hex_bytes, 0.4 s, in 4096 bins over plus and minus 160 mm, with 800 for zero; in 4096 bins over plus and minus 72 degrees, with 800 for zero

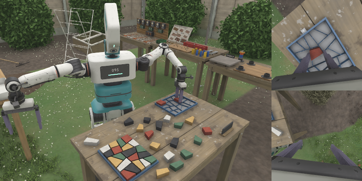R -566 675 833, 0 100 0, -95 0 -32, 128. L 366 832 1435, 0 100 0, 22 0 -98, 58. Base. Camera 873, 1 47 88, 100 -1 0

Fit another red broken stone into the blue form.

80080080080080080000080380481D8008008006EF800800800
